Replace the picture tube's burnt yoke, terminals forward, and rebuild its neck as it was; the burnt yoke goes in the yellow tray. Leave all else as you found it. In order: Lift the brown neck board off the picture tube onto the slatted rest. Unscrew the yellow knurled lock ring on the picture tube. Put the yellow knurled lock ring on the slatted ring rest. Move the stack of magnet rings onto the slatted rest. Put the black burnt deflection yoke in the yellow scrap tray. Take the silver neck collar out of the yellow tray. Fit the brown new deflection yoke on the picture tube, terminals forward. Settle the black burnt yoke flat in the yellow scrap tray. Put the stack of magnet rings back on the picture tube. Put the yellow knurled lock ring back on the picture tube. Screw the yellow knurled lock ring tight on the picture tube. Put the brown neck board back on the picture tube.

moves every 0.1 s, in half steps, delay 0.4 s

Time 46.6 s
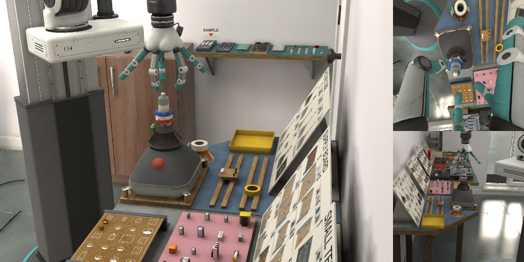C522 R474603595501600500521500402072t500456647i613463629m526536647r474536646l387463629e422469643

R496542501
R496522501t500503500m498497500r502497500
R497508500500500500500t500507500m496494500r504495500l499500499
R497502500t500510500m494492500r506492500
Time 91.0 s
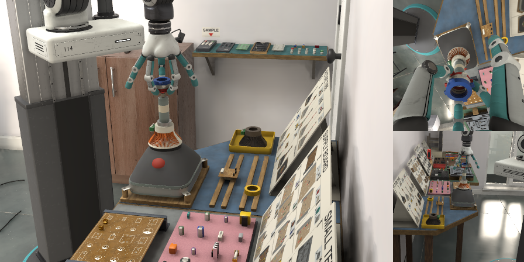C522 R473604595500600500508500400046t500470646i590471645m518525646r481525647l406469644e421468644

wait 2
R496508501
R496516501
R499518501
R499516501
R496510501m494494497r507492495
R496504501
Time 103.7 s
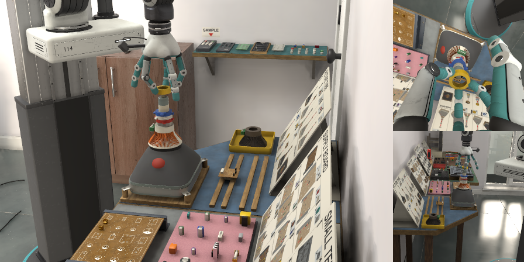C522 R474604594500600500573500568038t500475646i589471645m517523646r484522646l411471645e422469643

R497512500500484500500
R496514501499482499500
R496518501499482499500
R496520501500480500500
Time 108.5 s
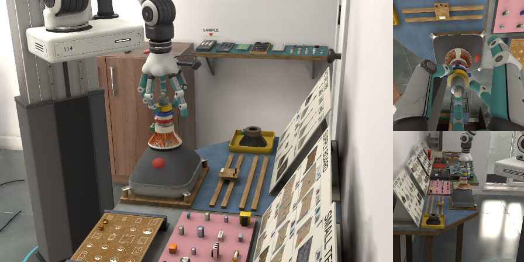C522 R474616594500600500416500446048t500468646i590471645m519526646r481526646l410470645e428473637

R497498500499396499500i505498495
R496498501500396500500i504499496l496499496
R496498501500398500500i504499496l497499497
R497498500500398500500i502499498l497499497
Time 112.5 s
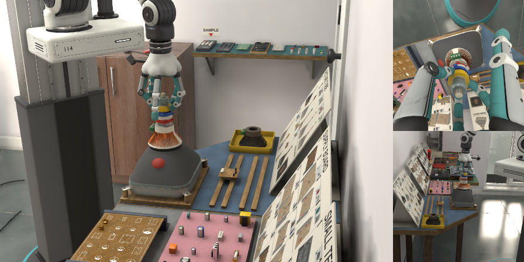C522 R473617594500600500600500496038t500474645i599468640m517522646r484522646l408470644e428473637

R497498500500602500500
R497498500499604499500
R497496500499604499500
R497496500500604500500
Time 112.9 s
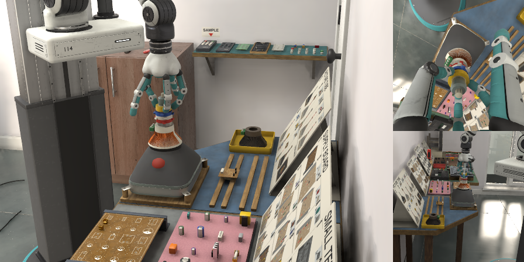C522 R473617594500600500567500426038t500473646i599468640m516522646r484522646l411471645e428473637

R499498499501604499500
R499498499500602500500
R497496500500602500500
R497496500500604500500
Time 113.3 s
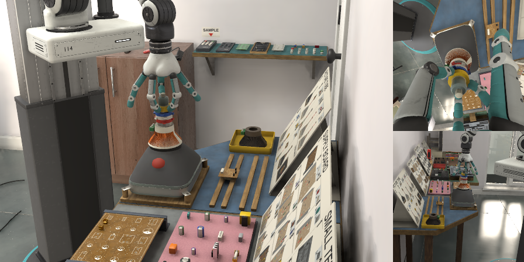C522 R473617594500600500494500400038t500473646i599468640m516522646r484522646l411471645e428473637

R497498500500604500500
R497498500499602499500
R497496500499602499500
R497496500500604500500t500510496m495494497r506493496
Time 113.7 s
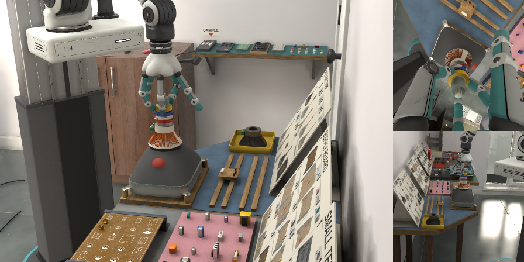C522 R473617594500600500418500443038t500473646i599468640m516522645r483522646l411471645e428473637

R497498500500604500500t500503499m498498499r502498499
R497498500500594500500t500499500m500501500r500501500
R497496500500556500500
R497498500500510500500t500499500m501501500r499500500
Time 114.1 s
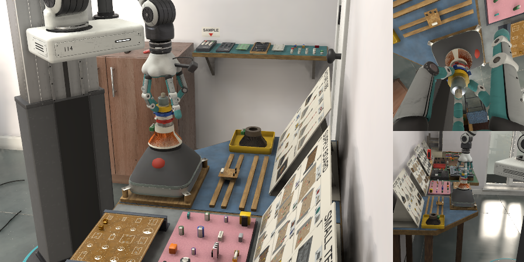C522 R474617594500600500400500508038t500473646i599468640m516522646r483522646l411471645e428473637

R497498500500456500500r499500500
R497498500500416500500t500497500m502502500r498502500
R496498501500400500500
R496498501500398500500i501500499l498499499
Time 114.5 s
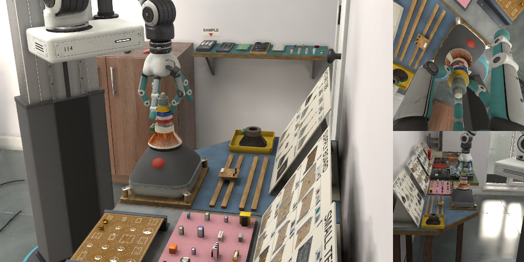C522 R474617594500600500410500544042t500471646i599468640m517524646r482523647l411471645e428473637

R497498500500398500500t500498500i506498495m501502500r499502500l488496493
R499498501500398500500t500498500i509497493l484495491
R499500501500398500500i509497493m501502501r500502500l484495490
R496498501500396500500l488496491
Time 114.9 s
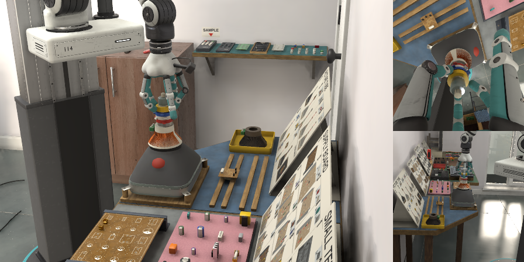C522 R473617594500600500402500480047t500469646i599468640m518525646r480525647l411471645e428473637

R496498501501396499500i508497493
R497498500501398499500
R497498500500398500500
R497498500500398500500
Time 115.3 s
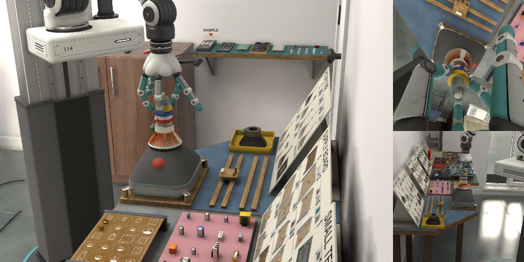C522 R473617594500600500454500411051t500467646i607465635m520527647r480527647l393465635e428473637

R497498500500398500500i501500499
R497498500500398500500
R497498500500398500500
R497500500500398500500i502499498
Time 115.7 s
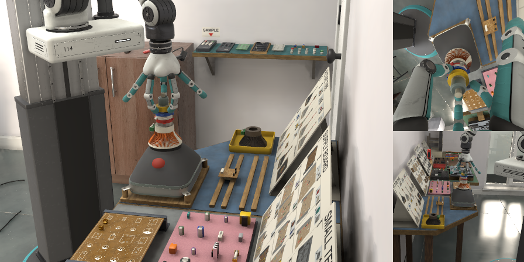C522 R473617594500600500521500402051t500467646i612463630m520527647r480527647l393465635e428473637

R499500501500398500500
R499498501499398499500i502499498
R496498501499398499500
R496498501500398500500
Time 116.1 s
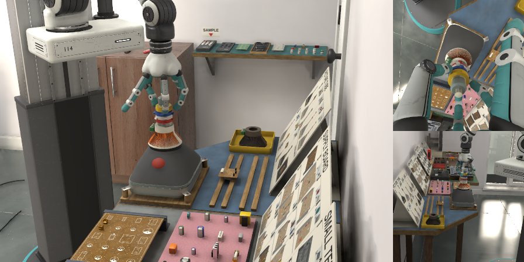C522 R473617594500600500589500455051t500467646i612464630m520527647r480527647l393465635e428474637

R497498500500398500500
R497498500500398500500
R497498500500396500500
R497498500500396500500
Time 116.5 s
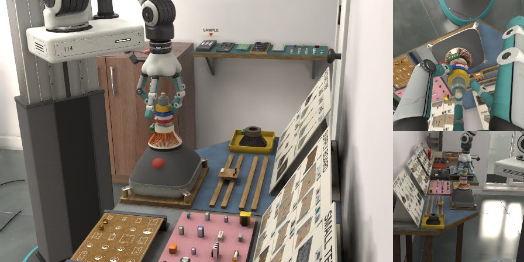C522 R473617594500600500595500531051t500467646i613463629m520527647r480527647l393465635e428473637

R497498500500398500500
R499498501500398500500
R497498503500398500500m499499500r500499500l494498494
R496498501499398499500t500503501m497496500r502496500
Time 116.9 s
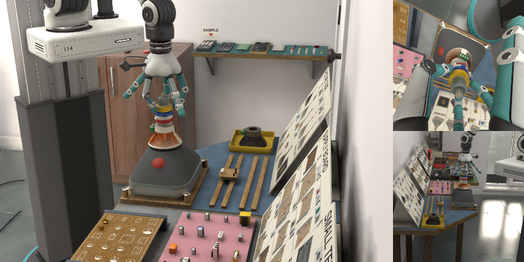C522 R474617594500600500552500585051t500467646i613463629m520527647r480527647l393465635e428473637

R497498500499398499500t500504501m497495500r503496500
R497498500500426500500m497495500r503496500
R497498500500468500500t500503500m499498500r502498500
Rt500505498i499501501m497496498r503496498l496499497
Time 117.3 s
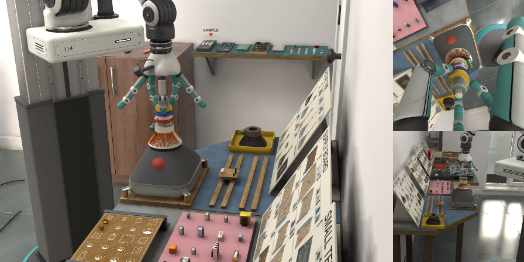C522 R473617594500600500467500594048t500468647i613463629m518526647r481526647l392465633e428473637

Rt500510495i496501503m494492496r506493496l499500499
Rt500515492i494502506m491488493r509488493l502501502
R497498500500528500500t500515493i494502505m491488493l506502505
R497498500500570500500i494502505l506502505
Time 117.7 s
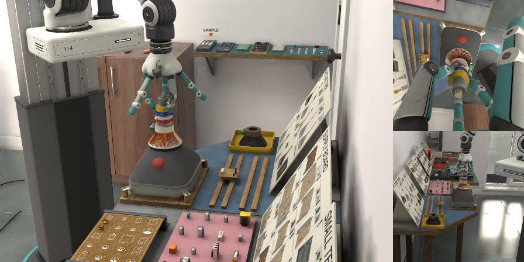C522 R474617594500600500445500584041t500472647i613463629m517523647r482524647l391465633e428473637

R497496500500596500500i494502505r509489494l506502505
R497496500500602500500i494502505l506502504
R497498500500602500500i494502504l505501504
R497498500500602500500
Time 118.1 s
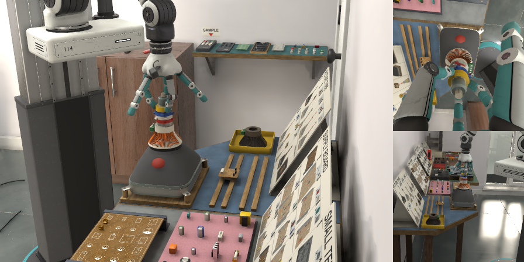C522 R474617594500600500478500598038t500474645i605466636m516522646r483522646l395466636e428474637

R497496500500604500500l504501502
R497496500500604500500i496502503l502501501
R497498500500602500500i494502503
R497498500500602500500l503501502
